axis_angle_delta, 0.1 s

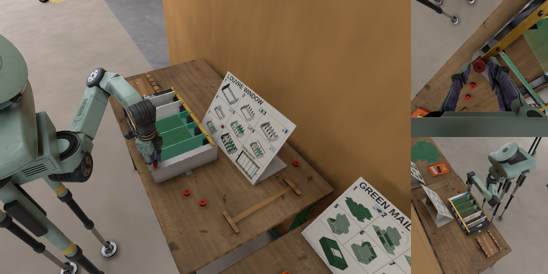R 491 -63 124, 0 0 -100, 68 73 0, 38. Base. Camera 392 -671 871, 32 61 -72, 88 -47 0

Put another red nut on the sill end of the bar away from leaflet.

position: 0.4 -0.5 2.5; rotation: 0.05 0.09 1.00 5.0; gripper: 4.6
base: 0.0 0.0 0.0
